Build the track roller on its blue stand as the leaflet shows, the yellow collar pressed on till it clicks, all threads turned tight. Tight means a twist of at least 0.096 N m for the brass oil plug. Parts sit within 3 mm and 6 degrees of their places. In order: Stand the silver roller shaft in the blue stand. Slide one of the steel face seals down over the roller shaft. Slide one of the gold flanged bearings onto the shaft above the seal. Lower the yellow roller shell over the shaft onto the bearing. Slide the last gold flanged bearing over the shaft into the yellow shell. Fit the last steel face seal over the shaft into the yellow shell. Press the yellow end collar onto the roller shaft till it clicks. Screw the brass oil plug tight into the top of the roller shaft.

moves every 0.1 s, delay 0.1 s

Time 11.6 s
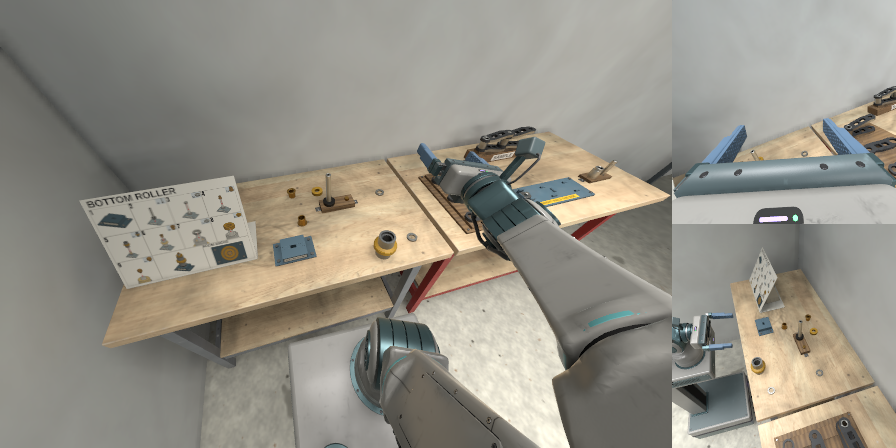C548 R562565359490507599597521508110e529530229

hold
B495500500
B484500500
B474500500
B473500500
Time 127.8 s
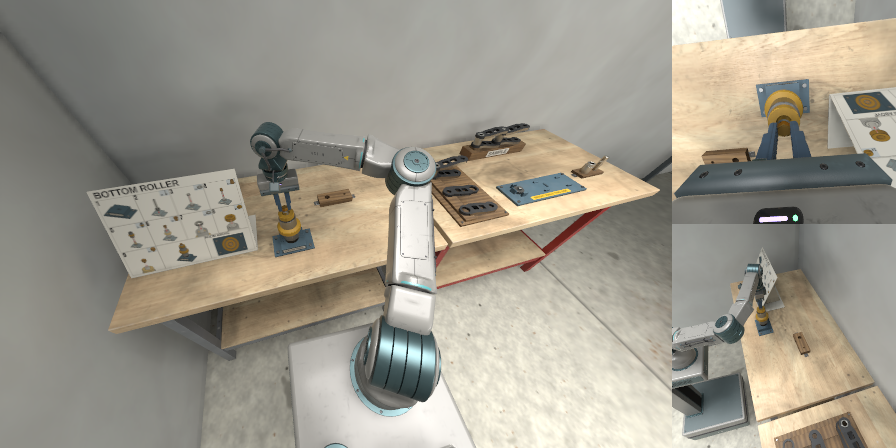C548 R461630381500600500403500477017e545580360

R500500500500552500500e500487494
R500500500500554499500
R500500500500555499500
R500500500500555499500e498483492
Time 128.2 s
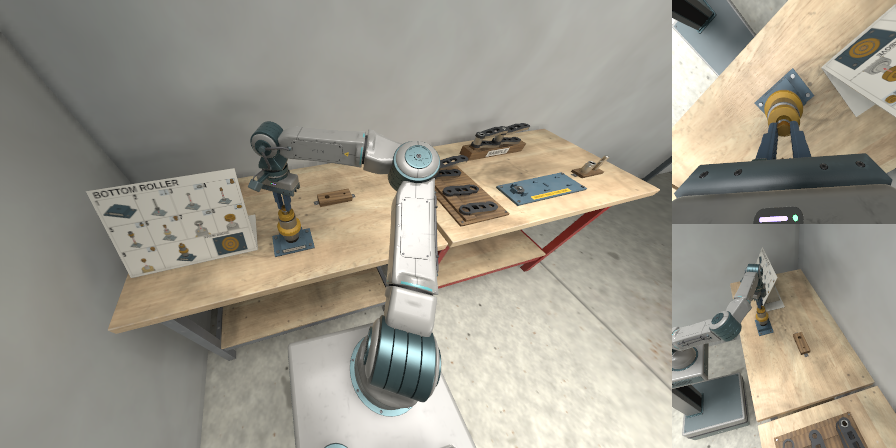C548 R461629381500600500411500545017e545575358

R500500500500554499500
R499500500500554499500
R499501500500555499500e496482490
R499501500501555499500
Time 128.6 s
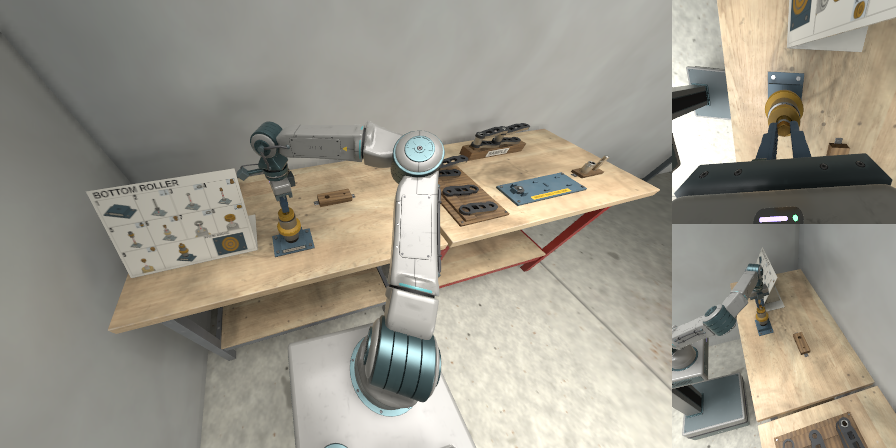C548 R461630381500600500470500596017e544567354

R499501500501554499500e495483490
R499501500500554499500
R499501500500554500500
R499501500500555500500
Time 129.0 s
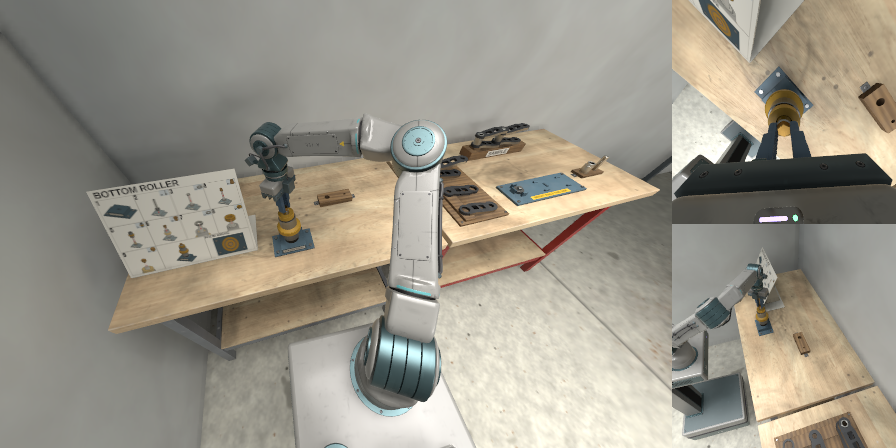C548 R461630381500600500548500587017e542560349

R499501500500555499500
R499501500500554499500e490484487
R499501500500554499500
R499501500500554499500
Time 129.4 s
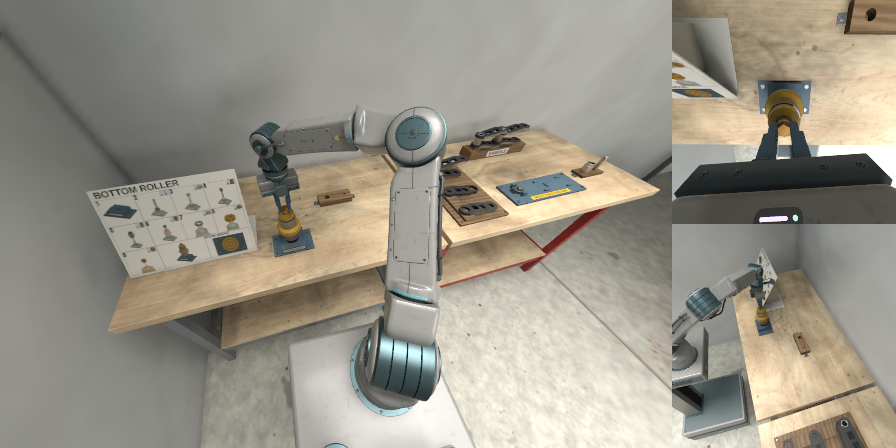C548 R461630381500600500597500525017e538552343

R499501499500554499500e488486487
R499501499500554499500
R499501499500554499500
R499501499500551499500
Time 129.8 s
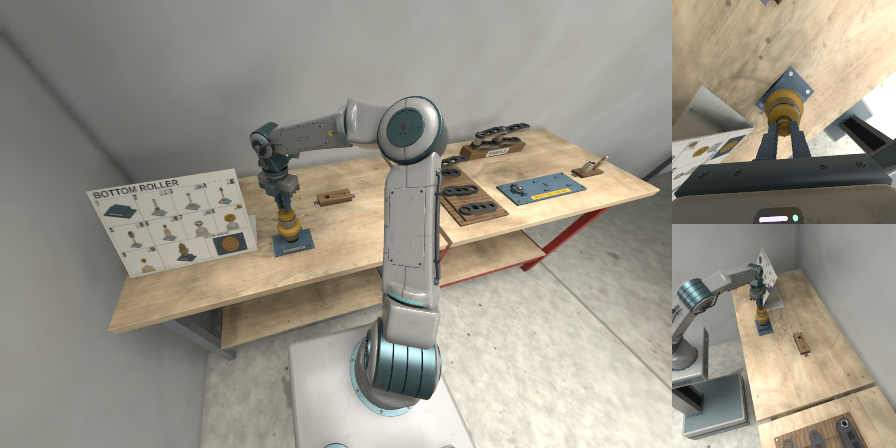C548 R461629381500600500586500448017e533545337

R499501499500533499500
R499501500500513500504
hold
hold
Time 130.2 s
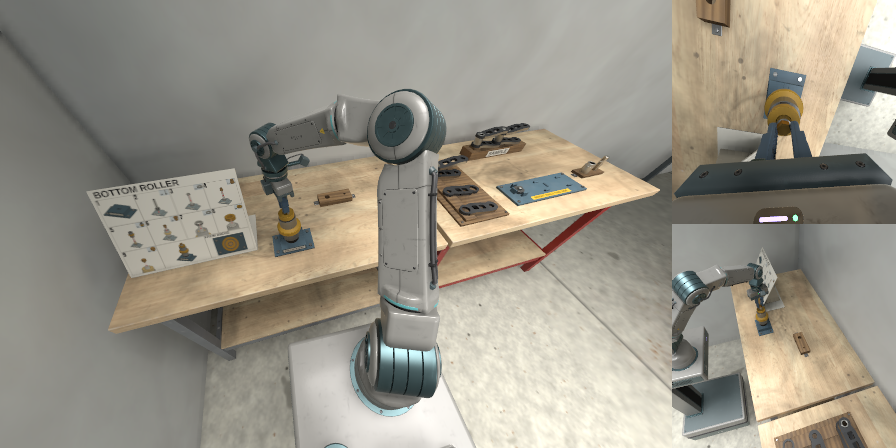C548 R461629381500600501552501414019e529542333

hold
hold
R500501500500500500526
hold
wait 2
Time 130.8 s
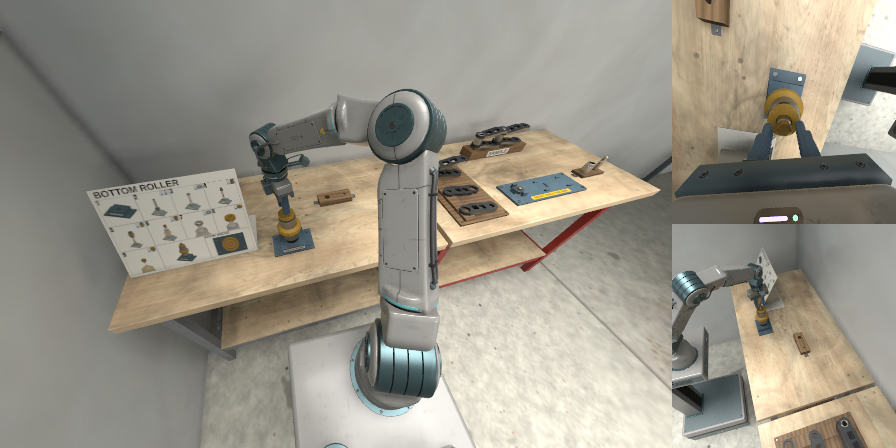C548 R461630381500600501551501414045e529542333

R500493500
R500481500
R500468500
R500457500e503492490
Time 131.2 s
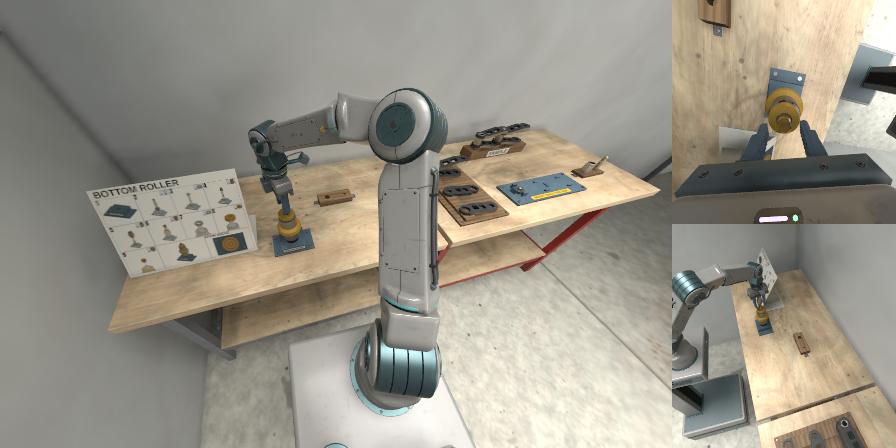C548 R461624381500600501551501414045e530540331

R500457500
R501466500
R500479500
hold
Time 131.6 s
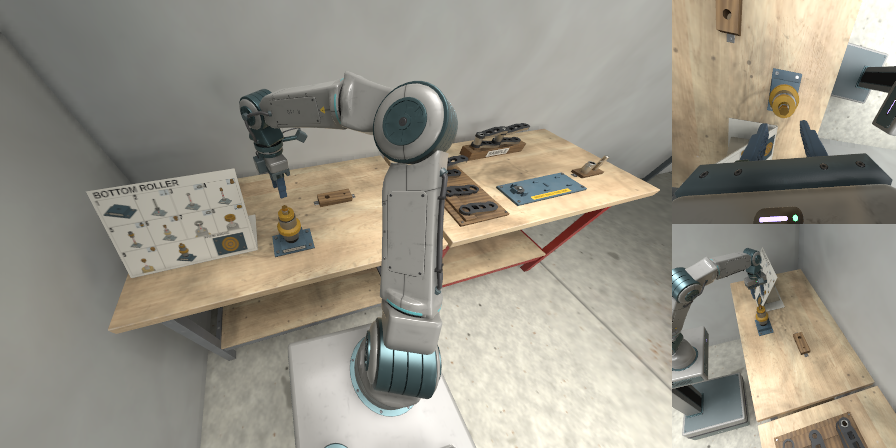C548 R461609381500600501551501414045e530538328

hold
hold
hold
hold
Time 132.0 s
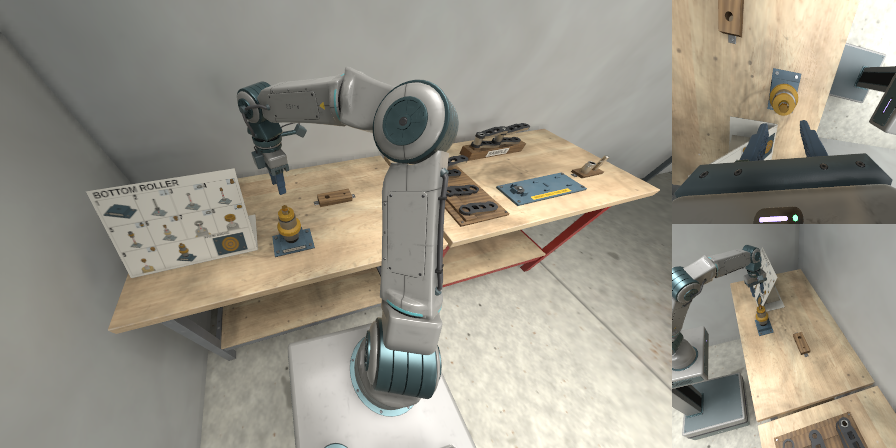C548 R461607381500600501551501414045e530537327

hold
hold
hold
hold
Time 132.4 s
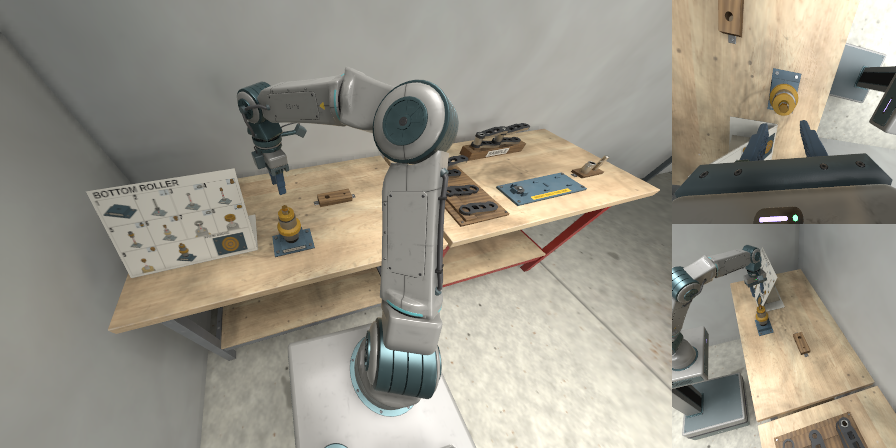C548 R461607381500600501551501414045e530537327

hold
hold
hold
hold
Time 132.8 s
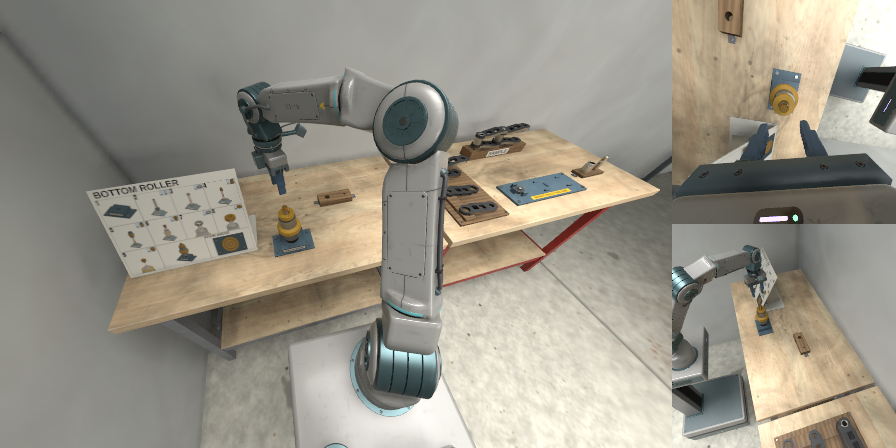C548 R461607381500600501551501414045e530537327

done
